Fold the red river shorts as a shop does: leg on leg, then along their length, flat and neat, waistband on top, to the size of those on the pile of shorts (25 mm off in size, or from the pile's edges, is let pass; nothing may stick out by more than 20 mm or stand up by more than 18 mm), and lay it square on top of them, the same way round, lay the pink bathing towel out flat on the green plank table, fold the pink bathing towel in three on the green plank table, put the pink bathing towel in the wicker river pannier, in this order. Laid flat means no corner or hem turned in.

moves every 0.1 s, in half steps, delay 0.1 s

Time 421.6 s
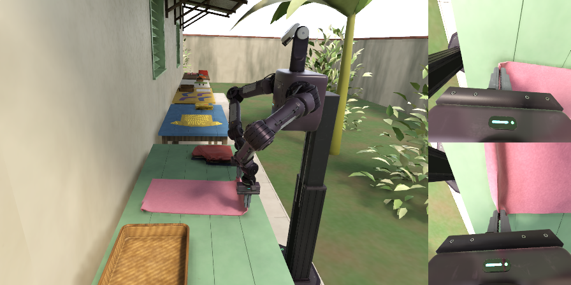C520 R546693619502600500400502498004e539577678 L549693539502600500400502497004e544576480

R535526503501500492500 L535524501501500492500e517528499
R525514500 L523516499e513520498
R513506500501500498500 L513508498501500498500e506510500
hold
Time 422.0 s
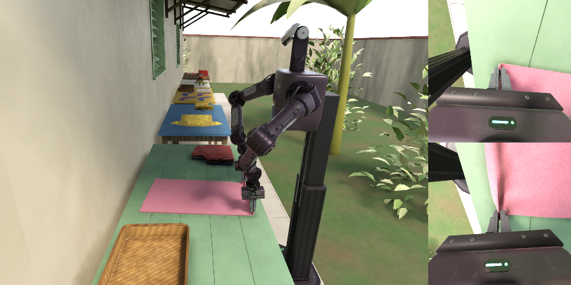C520 R554699619507600500400507498004e542582678 L556699539508600500400508497004e547582480

R502498501501500498500
hold
L502498501
hold
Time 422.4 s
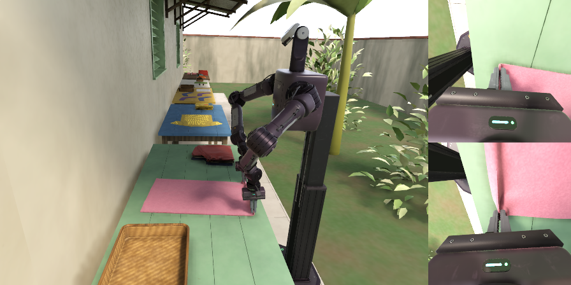C520 R554699619508600500400508498004e542582677 L557699539508600500400508497004e547582480

R502500501
R502500501500500500510 L502498501500500500504
R504498501500500500505
R506498500500500500520 L503500499500500500516
R508498501 L504498499
R510496501500500500528 L504498499499500502518
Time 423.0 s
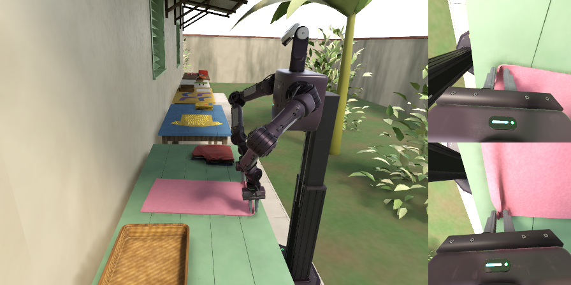C520 R555699619508600500400508498014e542582678 L557699539508600500400508497020e547582480

R510496501499500502500 L504498501
R510498501499500502530 L504498501499500502517
R510498501 L504498501
R508496501499500502510 L504498499500500500507
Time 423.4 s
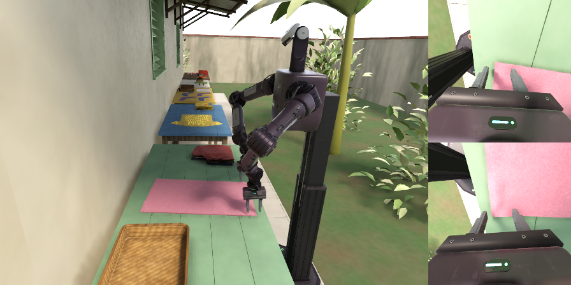C520 R557699619507600500400507498059e542582679 L557699540507600500400507498051e547582480

R506498500
R504498499
hold
hold
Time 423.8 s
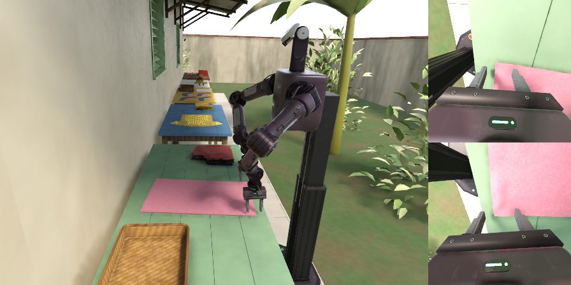C520 R558698619507600500400507498066e543582679 L557699539507600500400507498056e547582480

L502500501499500502500
hold
hold
R502500501
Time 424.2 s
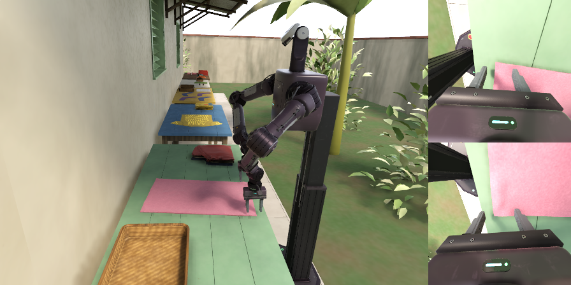C520 R558698619507600500400507498066e543582679 L557699540507600500400507497056e547583480

R502496501 L502496501
R502490501 L502488501
R501482498501500503497 L500480500501500503500
R503472497501502504500 L499472502501502504500
R503466497501502504500 L499466504498502506500
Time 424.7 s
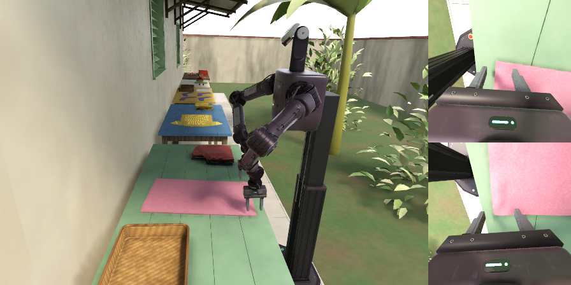C520 R558696619506600500400506498066e543582680 L557696540506600500400506497056e547581479

R503464497501502504500 L501462504498502506500
R503466499499502504500 L501462503501502504500
R501466498498502506500 L501464503501502504500
R501470496501502504497 L501472503499502504500
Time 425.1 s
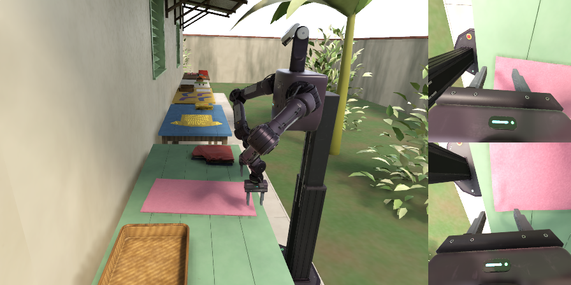C520 R558689619502600500400502500063e544579682 L557688540502600500400502499056e548578477

R503478499501502503500 L501480503499502502500
R503488499 L499486502
hold
hold
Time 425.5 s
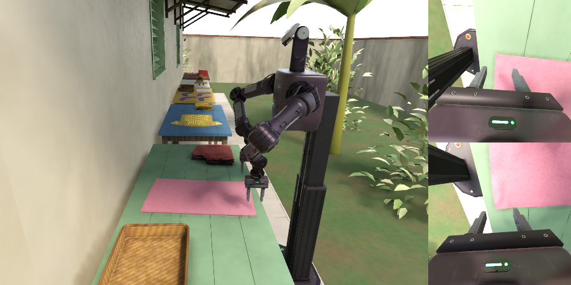C520 R558684618500600500400500501060e544577684 L557683541500600500400500500056e547576476

hold
hold
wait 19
R502502501499500502497e495496496 L502504501499500502497
R504508501499500502493 L502510501
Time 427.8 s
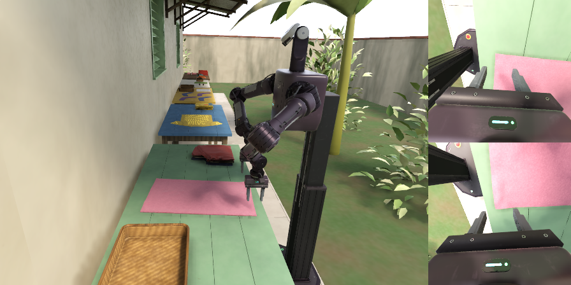C520 R558684618500600500400500501060e544577683 L557683541500600499400500500056e547576476

R504516501 L503516499501502503500e498502506
R506522502501502503486 L503520499501502503500
R508526502501502504500 L502524501501502504491
R507528504499502504494 L504528501501502504486
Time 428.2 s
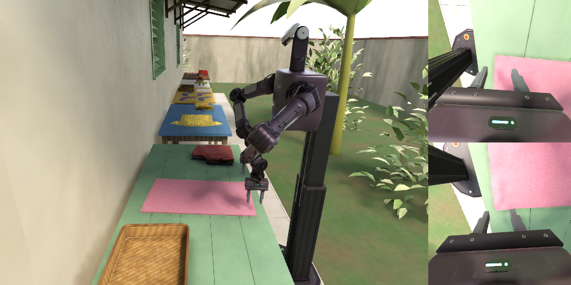C520 R559688619498600500400498502046e543578682 L557688541498600500400499502047e547577477

R506528502 L504528501
R504528501501500504494e509518497 L502528501499500502494
R504528501501500504500e509520497 L500528500501500504500
R502528501 L502528501501502504500
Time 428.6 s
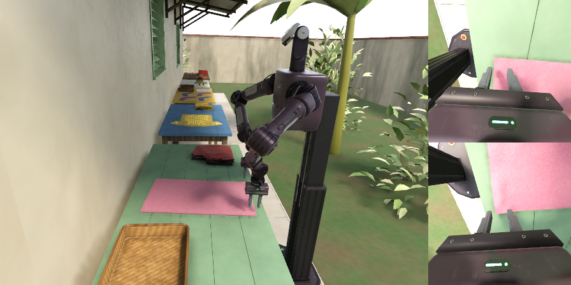C520 R560695619496600500400496502034e545582682 L557694541496600499400496502033e547581478

R500528500499502502500 L503528499e510518503
R502528501e511518497 L501528498e517522499
R502526501e516520501 L501526498
R502524501499500502497e513516500 L502524501
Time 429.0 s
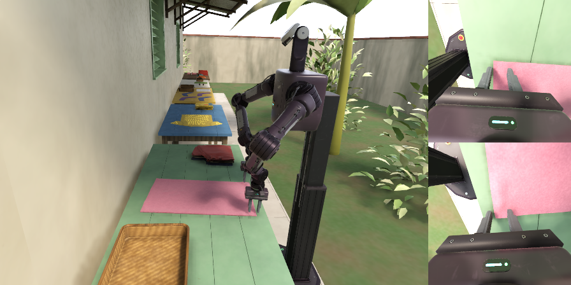C520 R559701619495600500400495503034e547586681 L557701541495600500400495503033e550585479

R502518501e507510498 L504518501
R502510501500500500500 L502510501
R502504501500500500497 L502504501500500500497
L502504501500500500496
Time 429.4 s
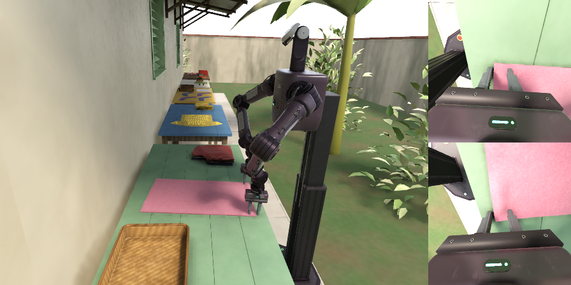C520 R559704619494600500400494503032e549588681 L557704541495600500400495503033e550587480

R504504501501500498500 L502504501500500500508
hold
hold
hold
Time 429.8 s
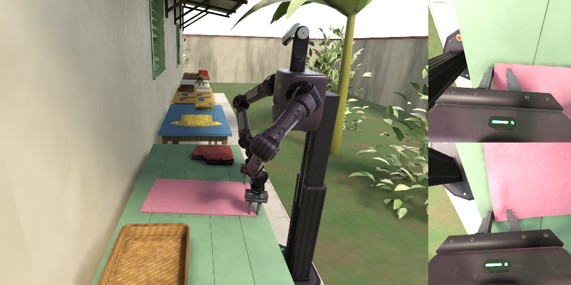C520 R559704619494600500400494503031e549588681 L557704541494600500400494503031e550587480

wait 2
R504504499501500498495 L502502501501500498495
R504502501501500498490 L502500501501500498490
R502502501499500497490 L500502500
R500502500499500497490 L498502499500500500490
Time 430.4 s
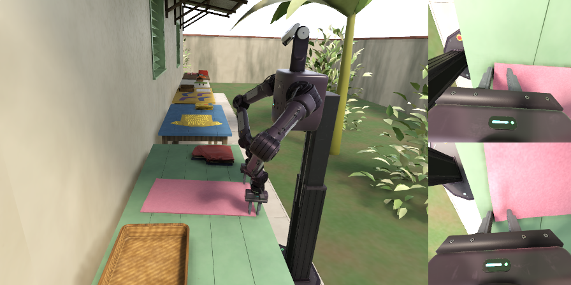C520 R559704619494600500400494503031e549588681 L557704541494600500400494503031e550587480

R500502500500500500490
R499504502500500500490 L500502500501500498490
R497504501 L498502499
R496502501501500498490 L496502499500500500494
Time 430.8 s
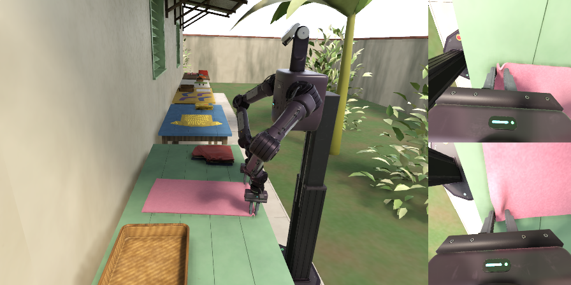C520 R559704619494600500400494503023e549588681 L556704541494600500400494503015e550587480

R497504501501500498494 L494502498
R497504501 L496504499498500499497
R499504502500500500497 L496502499
R497504501 L496502499
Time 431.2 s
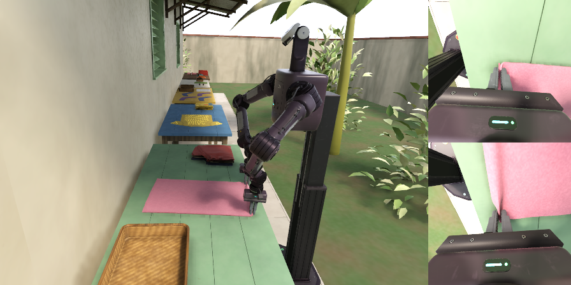C520 R558704619494600500400494503008e549588681 L555704541494600500400494503006e550587481

R497504501
R497504501 L494504498
R495504503 L494504498
R493504502500500500490 L492502498
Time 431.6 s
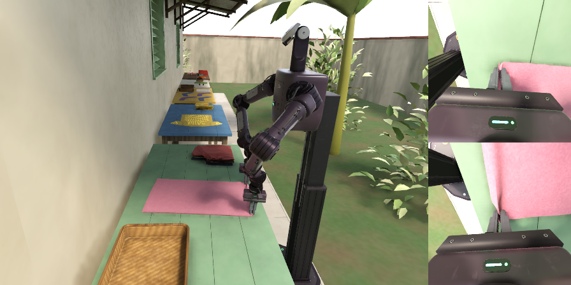C520 R557704619494600500400494503005e548588681 L555704541495600500400495503005e550587481

hold
L496504499
hold
hold
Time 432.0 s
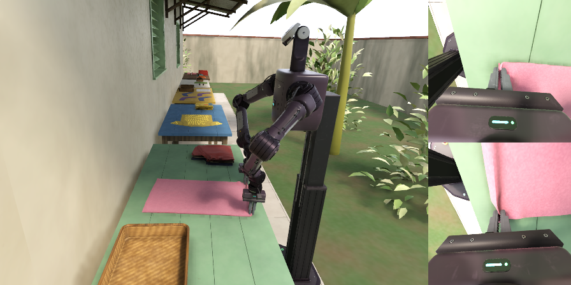C520 R556704619494600499400494503004e548588681 L554704541495600500400495503005e549587481

hold
R497500501 L498498499
R497494503 L496492499
R495484503 L494484498
R496476501 L494478498
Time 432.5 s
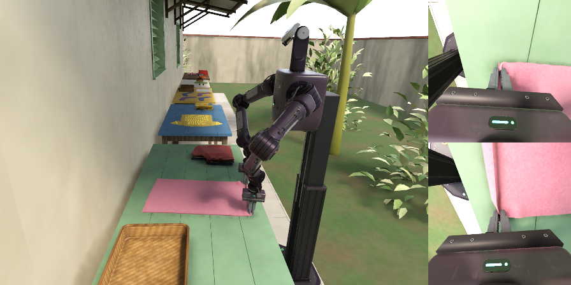C520 R556703619494600500400494503004e548587681 L553703541495600500400495503005e549586480

R496474501 L496474499
R496472501 L496472499
R496472501 L496472501
R496476501 L496476501
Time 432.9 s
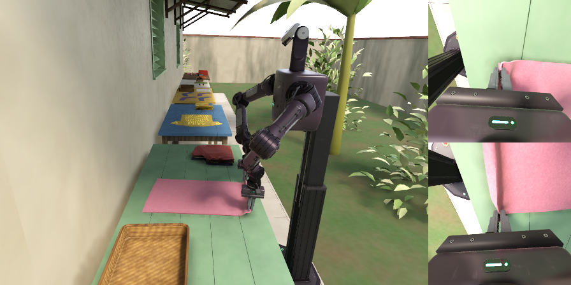C520 R554697619494600500400494503004e548585684 L552697541495600500400495503005e549584478

R498482499 L496482499
R498488499 L496488499
R500494500 L500492500
hold
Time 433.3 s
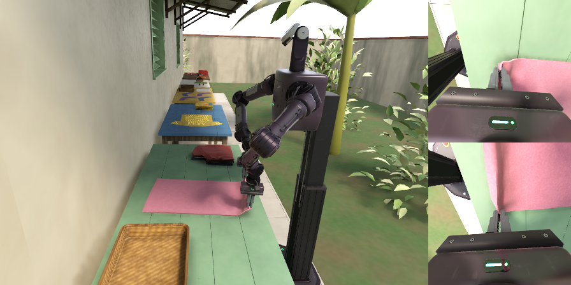C520 R553693619494600500400494503004e548583685 L551693541495600500400495503005e549582477

hold
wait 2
R497492501 L498494499
R491482501 L492484499
R483472501e489482501 L483472501501500503500
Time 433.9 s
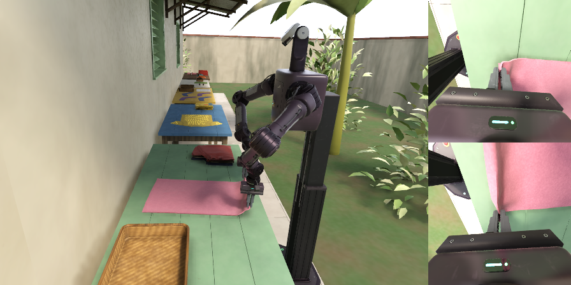C520 R553693619494600500400494503004e548582685 L550693541495600500400495503005e549581477

R477466501501500503500 L477466501
R470462501 L471462499499500502500e488476498
R468462502501500503500 L466462500499500504500e485476501
R465464503501500504500 L463464503
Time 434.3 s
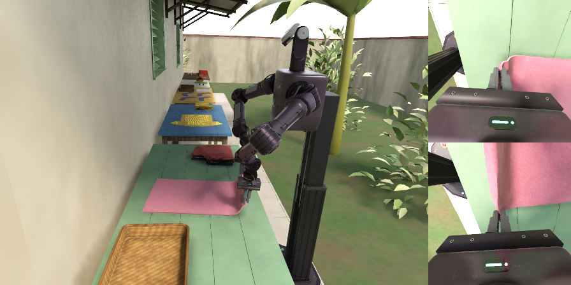C520 R547686619493600500400493503004e547578686 L545685541493600500400493503005e548577476

R461468502 L461468502499500504500
R460470502501500503500 L460470502501500504500
R455472502501500504500 L458472501501500504500
R453474502501500504500 L453474502501500504500
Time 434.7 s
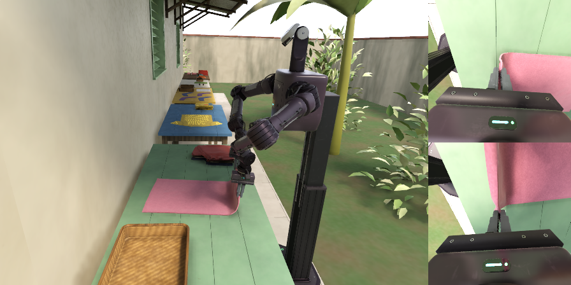C520 R538678620490600500401490503004e545574687 L536678542490600500401490503005e546573475

R451474501500500506500 L451476501499500504500
R451478501e489482496 L449478500498500506500
R449482502501500504500e487482496 L451480503500500506500
R449486502500500506500e490488492 L449486502
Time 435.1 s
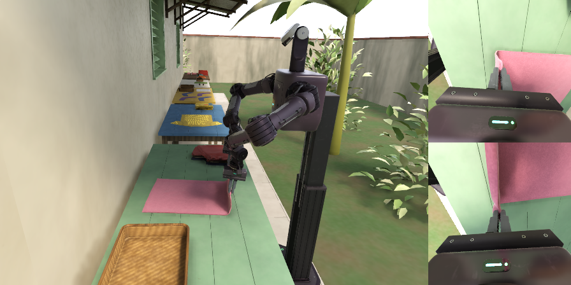C520 R527673620487599500401487503004e544570687 L525673542487599500401487503005e544570476

R451492503500500506500e492492493 L449492500501500504500
R451500503500500506500e490496491 L451500501500500506500
R449506502500500506500 L449506500500500506500
R449512502500500506500 L449512500500500506500
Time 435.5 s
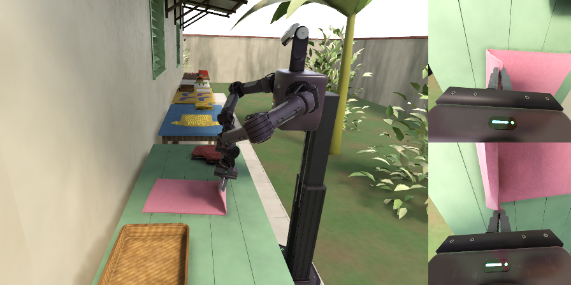C520 R515671621483599500401483503004e542568686 L513671543483599500401483503005e542568478

R449516500500500506500 L449516502500500506500e485502520
R451520503500500506500 L449520502500500506500
R451522501500500506500 L451522501499500508500
R455522502499500508500 L458524501500500506500
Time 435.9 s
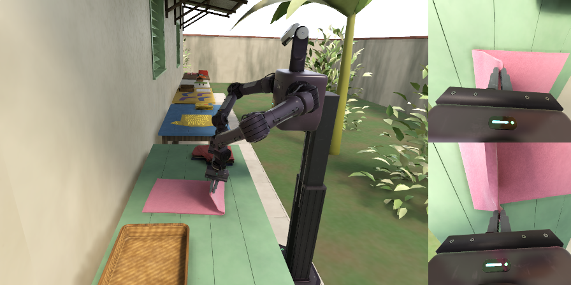C520 R504675621479598500402479503004e540570683 L501675543479598501402479503005e539569482

R458522501501500509500 L460524500500500506500
R461528502501500509500 L460528500499500508500
R464532501499500508500 L462532500499500508500
R468534502499500508500 L468534500501500509500
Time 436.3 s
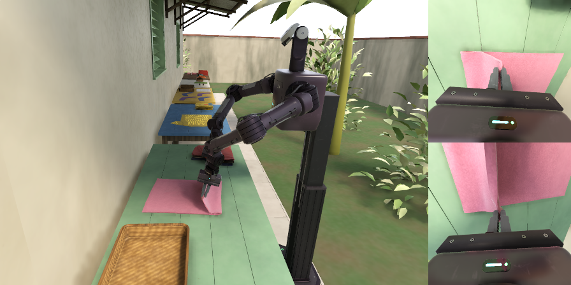C520 R493681621474597501403474503004e538573679 L491681543474597500403474503005e537572486

R474532502500500506500e489514475 L473532500502500507500
R481524500501500504500 L479524499500498506500
R487514500501500504500 L489516501
R497508501 L496506499
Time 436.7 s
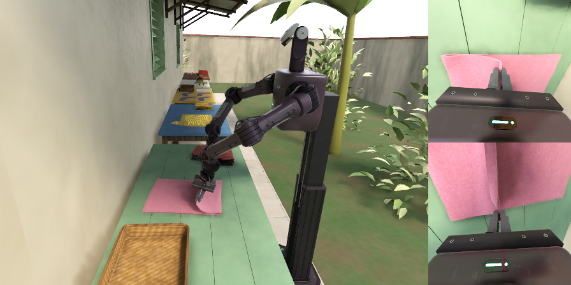C520 R487689621470595501405470503004e536576675 L484688543470595501405470503005e537577490

hold
R502498501
hold
L503500499
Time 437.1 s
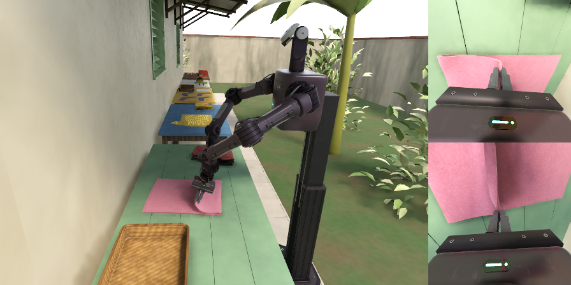C520 R486690622469595501405469503004e536576674 L484689543469595501405469503005e537577491

R500500500 L499502497
R496504501 L496504499
R492508499499500502500 L494508500499500502500
R487512500 L489512501
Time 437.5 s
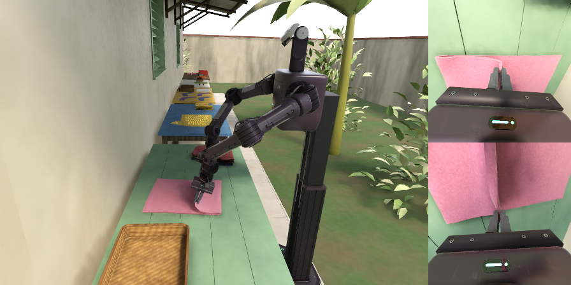C520 R485691622469595501405469503004e536577674 L482690543469595501405469503005e537578491

R487514502501500503500 L485514499499500502500
R485514501 L483514501e493506523
R485514501 L485514499501500503500e493506523
R485516501499500504500 L485514499501500504500
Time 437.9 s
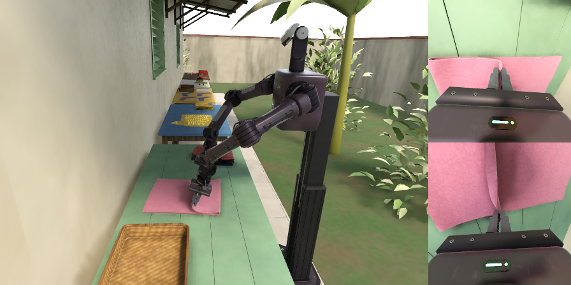C520 R481694622468595501405468503004e535579671 L479694543468595500405468503005e536579495

R487516500 L487516500
R490512499501500504500 L488514498499500502500
R491508501 L492510499
R496506501 L496506499499500502500
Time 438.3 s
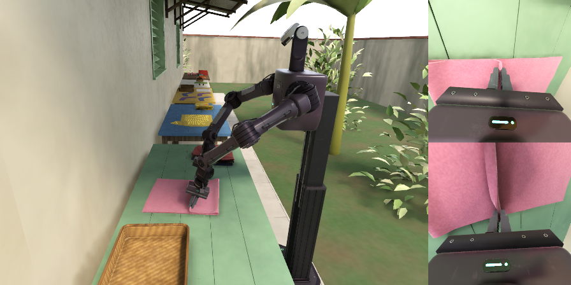C520 R478698622466594501406466503004e535581668 L476698544467594501406467503005e535581498

hold
hold
R502498501
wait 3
R502498501500500500510 L500498500500500500503
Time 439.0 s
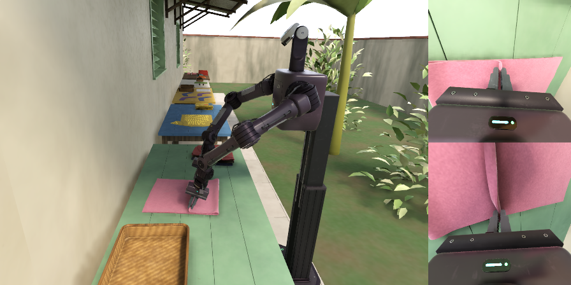C520 R477698622466594501406466503004e535582667 L475698543466594501406466503005e535582499

R500498500500500500519 L500498500500500500518
R496496501501500498500 L498496499501500498500
R496494501501500498537 L496496499499500497536
R494494500499500497500 L494496500499500497500
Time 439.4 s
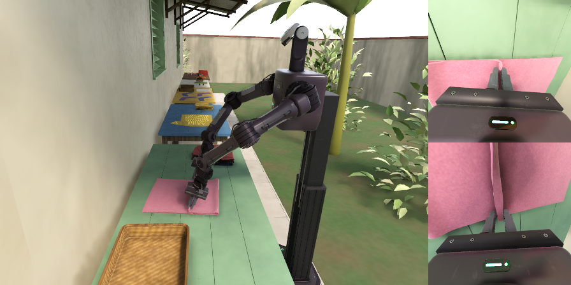C520 R477698622467594501406467503026e535582667 L474698543467594501406467503013e535582499

R494496500499500496524 L495494503501500496537
R494494500 L494494500501500496500
R496494499501500498509 L496496499499500496515
R498496499501500498500 L498496499
